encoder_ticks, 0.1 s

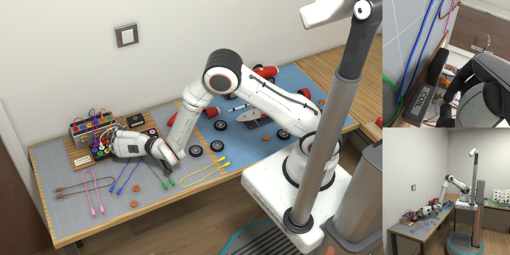R joints -45 52 111 40 -69 -65, 644 415 70, 92 -19 -33, 21 98 1, 0, tips 24 53 154, 26 78 156, 9 64 89, -15 61 79, -32 59 72. Torso joints 579. Base. Camera -434 764 1269, 58 -36 -73, -54 -84 -1
1531,2635,3308,2504,1267,1310,0,24,53,154,26,78,156,9,64,89,-15,61,79,-32,59,72,579,0,0,2048

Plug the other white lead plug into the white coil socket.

1532,2638,3307,2504,1265,1312,0,27,66,148,28,67,151,9,64,90,-15,62,79,-30,59,73,579,0,0,2048
